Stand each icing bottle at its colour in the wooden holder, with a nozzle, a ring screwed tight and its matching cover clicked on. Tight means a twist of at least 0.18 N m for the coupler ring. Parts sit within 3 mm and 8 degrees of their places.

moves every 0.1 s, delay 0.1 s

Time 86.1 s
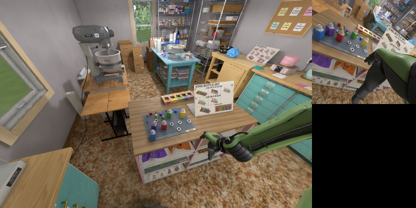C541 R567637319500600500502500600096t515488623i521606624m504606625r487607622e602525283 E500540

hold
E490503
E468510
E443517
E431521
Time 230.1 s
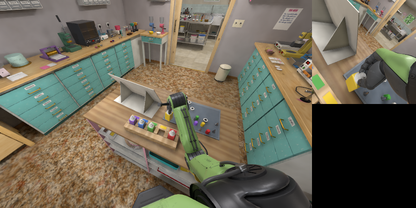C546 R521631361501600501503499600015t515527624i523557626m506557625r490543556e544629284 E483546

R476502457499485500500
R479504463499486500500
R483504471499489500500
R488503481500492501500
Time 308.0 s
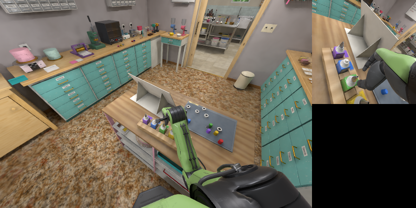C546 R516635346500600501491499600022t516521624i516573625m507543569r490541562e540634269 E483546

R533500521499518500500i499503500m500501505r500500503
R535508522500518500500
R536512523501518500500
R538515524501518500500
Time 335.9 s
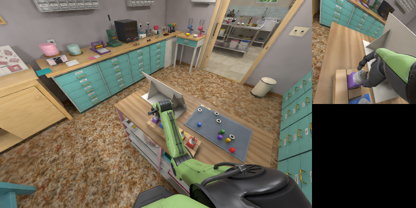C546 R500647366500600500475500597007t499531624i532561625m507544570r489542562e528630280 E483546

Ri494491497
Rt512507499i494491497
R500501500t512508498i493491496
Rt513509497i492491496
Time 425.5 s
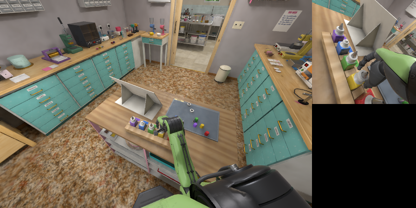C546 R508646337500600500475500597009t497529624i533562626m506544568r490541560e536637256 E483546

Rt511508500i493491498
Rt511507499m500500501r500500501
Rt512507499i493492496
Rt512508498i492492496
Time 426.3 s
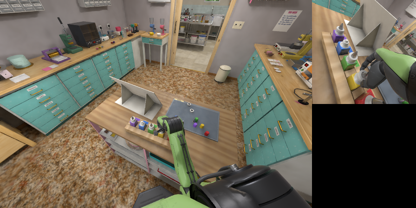C546 R508647337500600500475500597014t507526625i523565626m506544569r490541562e536637256 E483546

Rt510514496i497488497
Rt504500499i498501500
Rt501496499i499504500
Rt499495500i499504500
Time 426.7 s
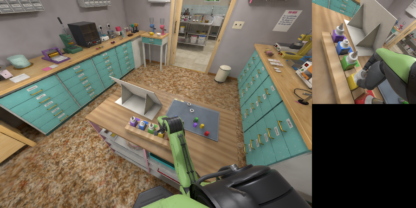C546 R508647337500600500475500597016t517525624i515568626m506544570r490541562e536637256 E483546

Rt495497500i504503500
R500500500t487501500i511499500
Rt482506500i517494500
Rt483509500i515492500
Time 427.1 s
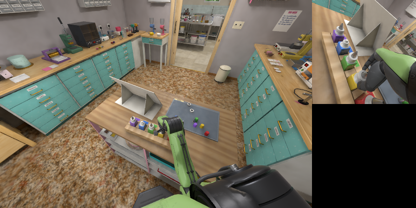C546 R508647337500600500475500597022t512521624i519571626m506544570r490541562e536637256 E483546

Rt492510500i507491499
Rt503512500i498489498
Rt510513499i493487497
Rt512508500i493490498
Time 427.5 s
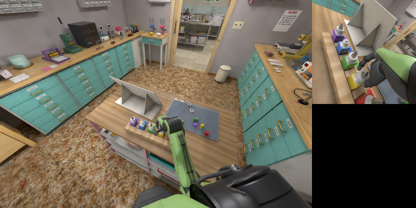C546 R508647337500600500475500597006t497531624i532561625m506544570r490541562e536637256 E483546

hold
Rt511507499i493492497
Rt512508498i493492496
Rt513509498i492492496
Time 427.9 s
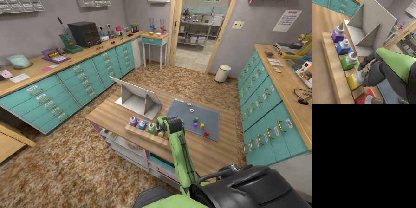C546 R508646337500600500475500597008t501530625i529561626m506544570r490541562e536637256 E483546

Rt514510497i492492496
Rt513511497i492491497
Rt512513496i493489496
Rt511514496i496488497
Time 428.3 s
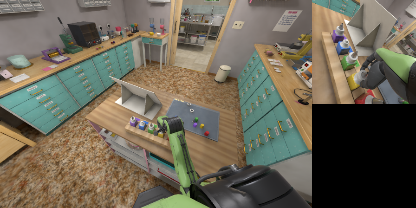C546 R508647337500600500475500597015t509525625i521566626m506544570r490541562e536637256 E483546

Rt505500499i497501500
Rt502498499i498503500
Rt501496500i499505500
Rt497497500i501503500
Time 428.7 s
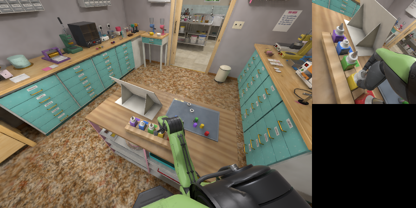C546 R508647337500600500475500597018t517524624i515569626m506544570r490541562e536637256 E483546

R500500500t490499500i509501500
Rt483504500i515496500
Rt482508500i517492500
Rt489509500i511491499
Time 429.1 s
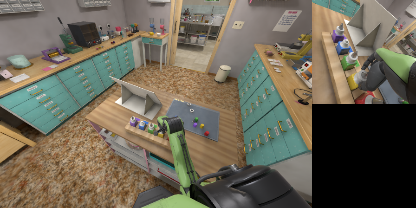C546 R508647337500600500475500597021t507522624i523570626m506544570r490541562e536637256 E483546

Rt499511500i501490499
Rt508513499i494488497
Rt510513499i492487497
Rt511507500i494491498
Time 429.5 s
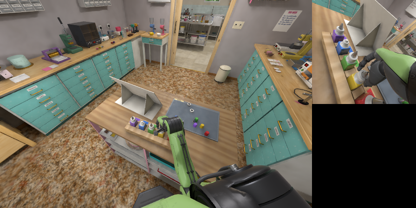C546 R508647337500600500475500597005t498532624i531560625m506544570r490541562e536637256 E483546

Rt511506499i494491497
Rt512506499i493492497
Rt512508498i492492496
Rt513509497i491492496
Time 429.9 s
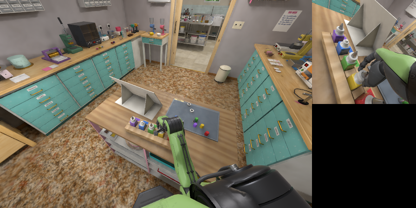C546 R508647337500600500475500597008t502529625i529561626m506544570r490541562e536637256 E483546

Rt514511497i492491496
Rt513512496i493490496
Rt511514496i495489496
Rt509514496
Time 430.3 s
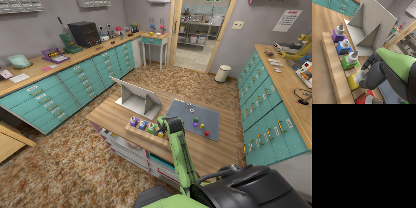C546 R508647337500600500475500597015t511525625i519566626m506544570r490541562e536637256 E483546

Rt503499500i498502500
Rt501496500i499505500
Rt499496500
R500500500t493497500i505502500
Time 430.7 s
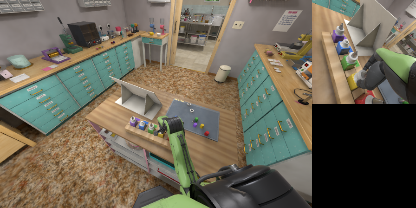C546 R508647337500600500475500597019t517523624i515569626m506544570r490541562e536637256 E483546

Rt485502500i513498500
Rt481507500i517493500
Rt486509500i514491500
Rt495510499i505491499
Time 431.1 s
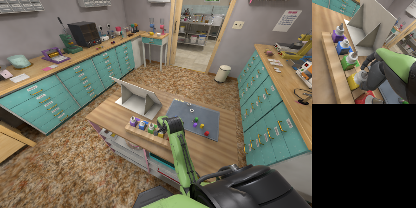C546 R508647337500600500475500597019t503523625i527569626m506544570r490541562e536637256 E483546

Rt505512499i497489498
Rt510513499i493487497
Rt511508500i493490498
Rt511507500
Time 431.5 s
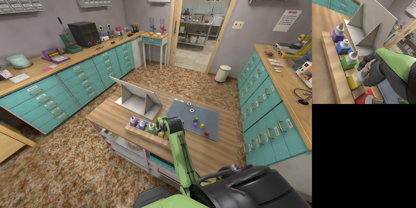C546 R508647337500600500475500597005t499532624i532560625m506544570r490541562e536637256 E483546

Rt511507499i493492497
Rt512508498i493492496
Rt513509498i492492496
Rt514510497i492492496
